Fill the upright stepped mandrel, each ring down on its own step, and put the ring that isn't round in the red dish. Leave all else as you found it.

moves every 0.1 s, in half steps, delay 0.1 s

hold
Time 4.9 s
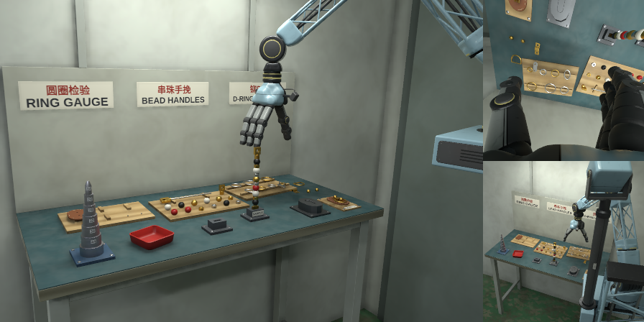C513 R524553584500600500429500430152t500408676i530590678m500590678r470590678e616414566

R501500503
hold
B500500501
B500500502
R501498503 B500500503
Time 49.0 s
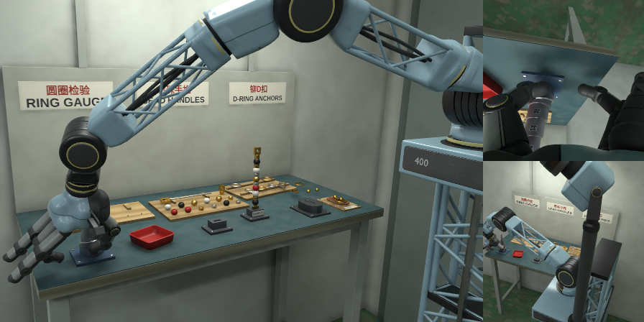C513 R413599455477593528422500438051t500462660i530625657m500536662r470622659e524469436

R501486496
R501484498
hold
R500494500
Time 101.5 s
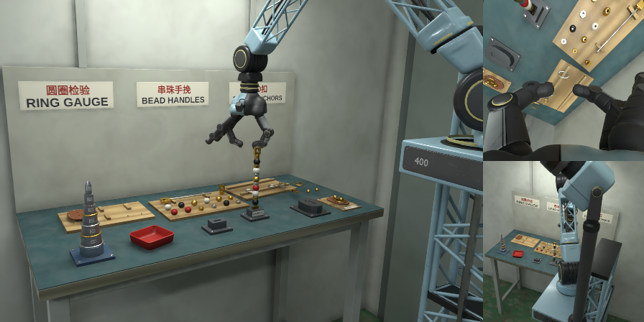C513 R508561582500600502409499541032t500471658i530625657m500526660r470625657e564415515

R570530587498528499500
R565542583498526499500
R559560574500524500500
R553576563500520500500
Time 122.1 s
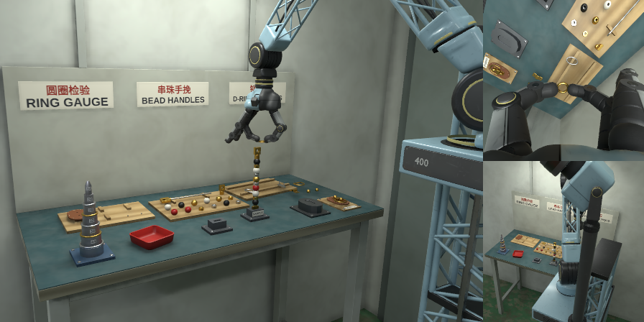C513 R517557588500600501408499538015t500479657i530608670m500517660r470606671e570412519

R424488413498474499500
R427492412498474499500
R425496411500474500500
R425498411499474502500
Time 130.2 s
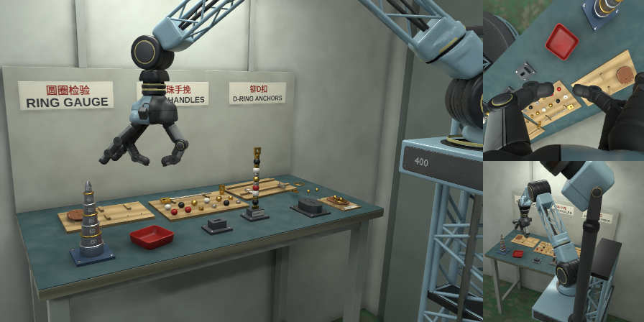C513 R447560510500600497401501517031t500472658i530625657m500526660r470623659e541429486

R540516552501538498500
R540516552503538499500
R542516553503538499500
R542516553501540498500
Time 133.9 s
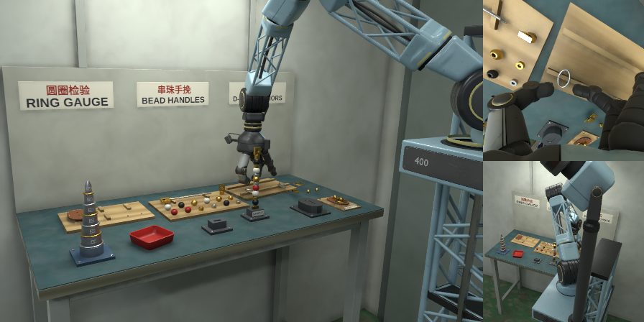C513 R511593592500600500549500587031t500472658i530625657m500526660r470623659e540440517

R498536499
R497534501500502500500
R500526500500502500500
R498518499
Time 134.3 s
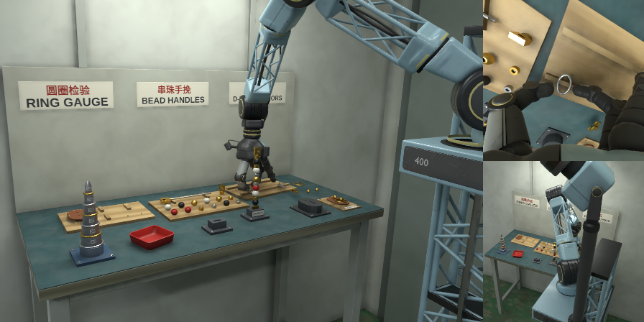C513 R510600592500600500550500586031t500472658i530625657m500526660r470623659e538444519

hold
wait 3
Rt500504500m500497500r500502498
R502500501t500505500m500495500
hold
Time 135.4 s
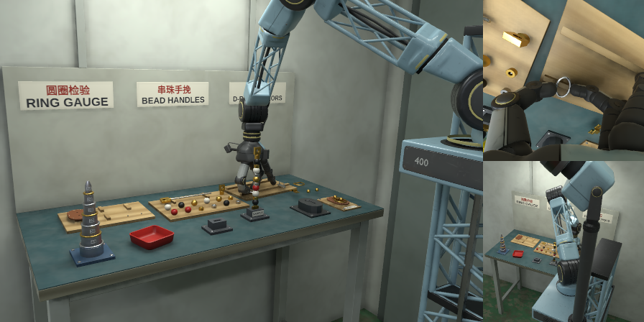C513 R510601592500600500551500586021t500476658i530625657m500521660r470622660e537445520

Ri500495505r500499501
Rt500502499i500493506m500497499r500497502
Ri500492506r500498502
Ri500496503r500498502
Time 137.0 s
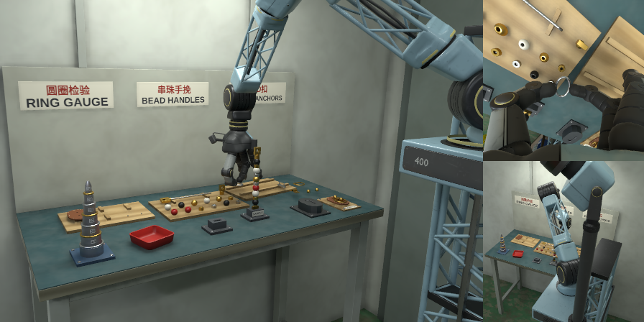C513 R497589571499600500543500590021t500476658i530611667m500520660r470615665e537436502

R439492402500480500500
R439494402500480500500
R438496404500480500500
R439498402500480500500
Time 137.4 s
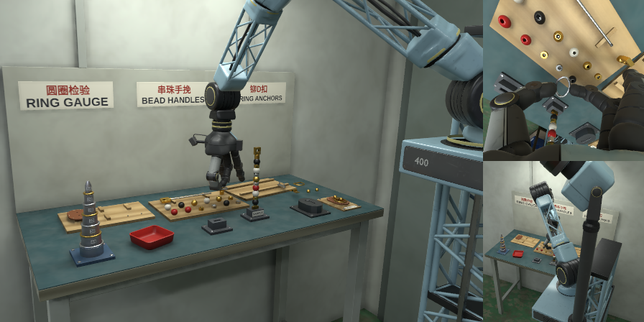C513 R485588552500600500530500595021t500476658i530611667m500520660r470615665e536435489

R437498401498480499500
R439500402498482499500
R438502404499482502500e488516442
R439502402499480502500e490516443
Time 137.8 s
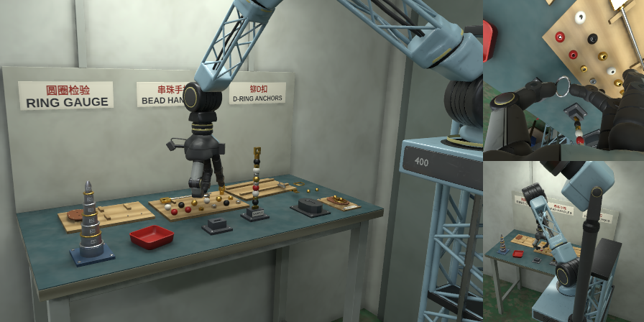C513 R472587532500600500517500599021t500476658i530611667m500520660r470615665e534437478

R439502402500480500500e490518447
R438504404500480500500e490520453
R438506405499482502500
R444508410499484502500
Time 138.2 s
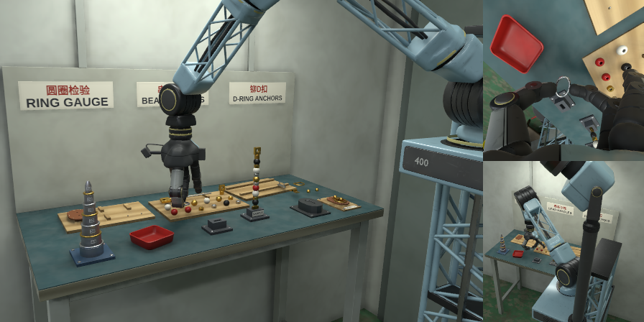C513 R460588512500600500503500600021t500476658i530611667m500520660r470615665e532440467

R449508421500488500500
R459512433500492500500
R467514447
R479514466499498502500
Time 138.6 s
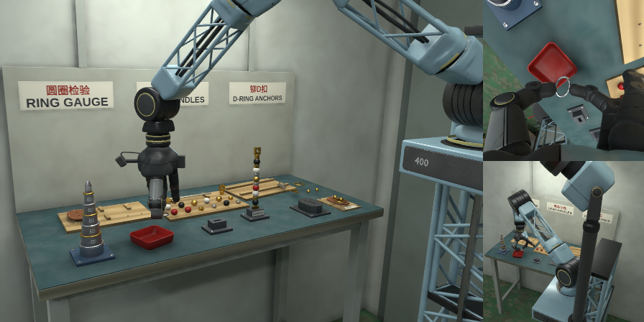C513 R449590496500600500494500600021t500476658i530611667m500520660r470615665e529446459

R487512482
R496508494
hold
hold
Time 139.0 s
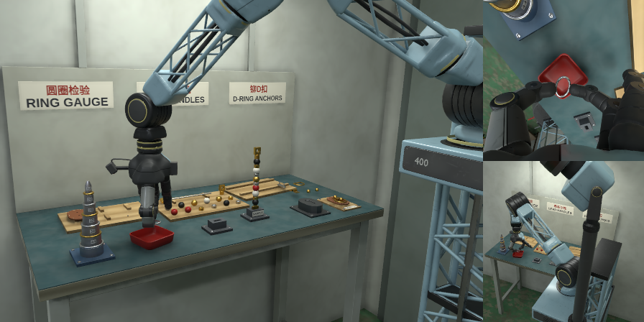C513 R446592491500600500493500600021t500476658i530611667m500520660r470615665e528449457

hold
R500500500
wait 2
R498516499
R498530499
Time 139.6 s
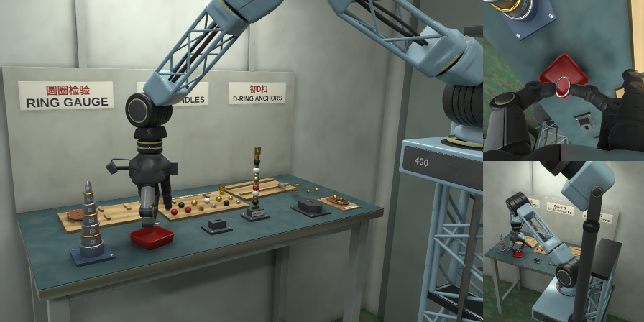C513 R446592491499600500493500600021t500476658i530611667m500520660r470615665e528449457

R498540499
R498534499
R498524499
R497516501
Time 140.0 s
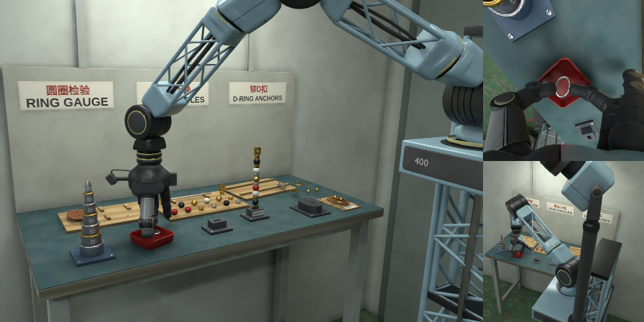C513 R445600491500600500493500600021t500476658i530611667m500520660r470615665e526453457

hold
hold
Rr500501499
R500502500t500501500m500499500
Rt500499500m500501500r500501500
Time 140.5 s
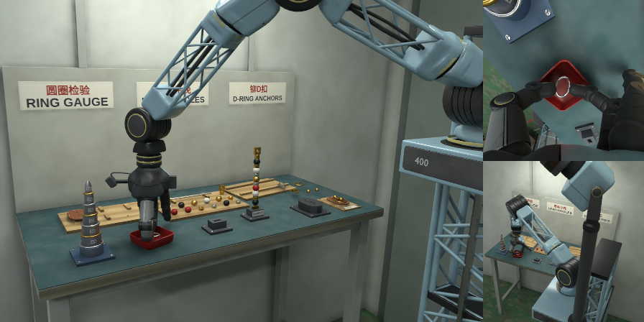C513 R445601491499600500493500600021t500476658i530611667m500520660r470615665e525454458

hold
Rt500498500m500502500r500502499
Rt500498500
Rt500496500m500503500
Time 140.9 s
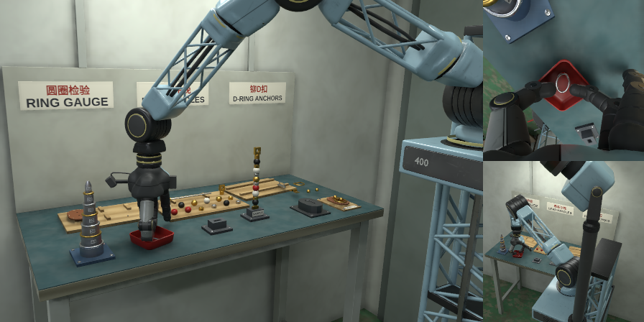C513 R445601491499600500493500600022t500475658i530611667m500521660r470615665e525454458

Rt500495500r500499501
hold
Rt500496501r500500501
R500500500m500501500
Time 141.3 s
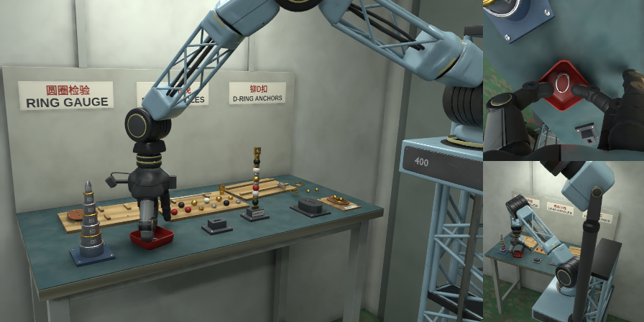C513 R445601491499600500493500600029t500471657i530611667m500523660r470615665e525454458

R500486500
R500468500
R500446500t500501500i500504497m500501500r500503498
R500432500t500503500i500509494r500507495
R500426500i500511492
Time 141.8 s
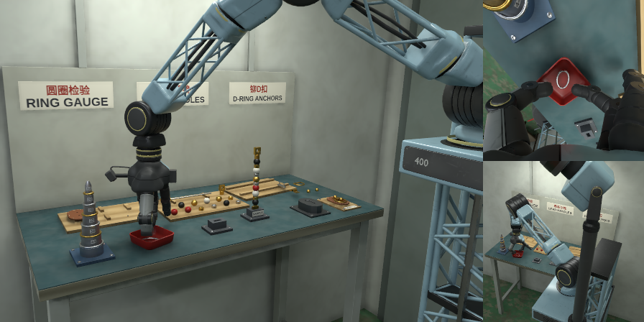C513 R445595491499600500493500600031t500470658i530611667m500524660r470615665e527451457

R501428498i500509493r500507494
R500438500i500505496
R500450500i500503497r500504496
R500468500r500503497
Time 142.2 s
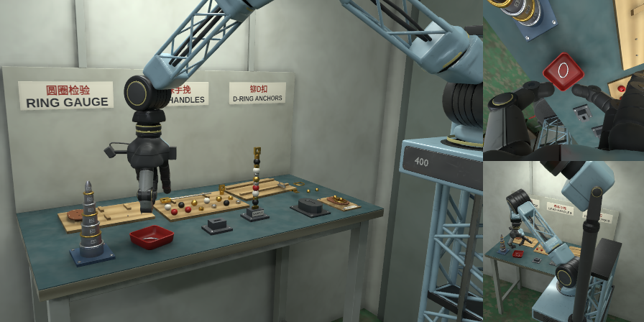C513 R445581491499600500493500600029t500472658i530622660m500525660r470622660e532443456

R501478498
R500490500r500504496
hold
Rr500505496
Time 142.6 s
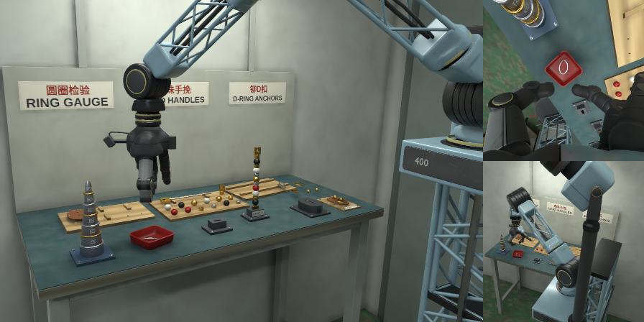C513 R445576491499600500493500600029t500472658i530624657m500525660r470621660e534440456

hold
Rr500503497
hold
hold
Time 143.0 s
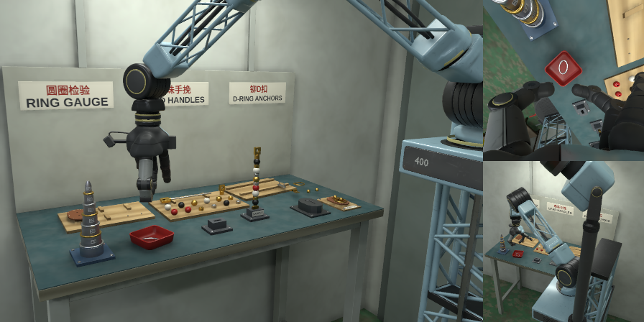C513 R445576491499600500493500600029t500472658i530624657m500525660r470625657e534440456

hold
hold
hold
hold
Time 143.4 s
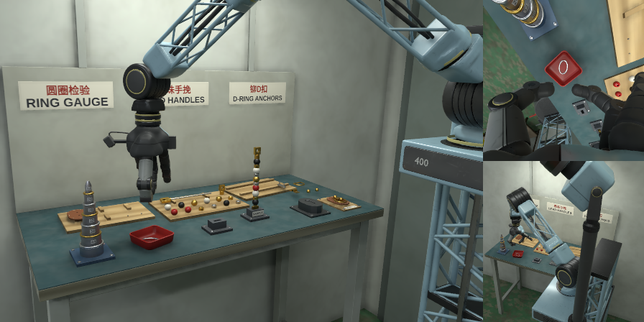C513 R445576491499600500493500600029t500472658i530624657m500525660r470625657e534440456

hold
hold
hold
hold
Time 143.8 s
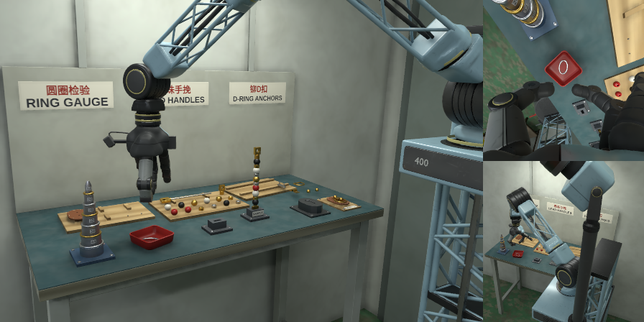C513 R445576491499600500493500600029t500472658i530624657m500525660r470625657e534440456

done
